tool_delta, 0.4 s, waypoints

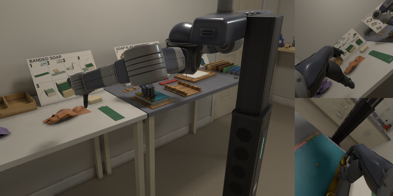R -1 547 1328, 3 100 -4, 66 -5 -75, 15, tips 17 26 106, 17 68 108, 6 44 74, -9 40 66, -22 40 59. L -277 360 950, -19 84 51, 30 55 -78, 96, tips 15 12 123, 21 -106 124, 4 -106 125, -13 -107 122, -28 -104 102. Base. Camera 583, -1 38 93, 100 2 0

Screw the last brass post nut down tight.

R501500500500502486501t500499501m500500500r500500500l501500501 L501500500t500500500 B500500500
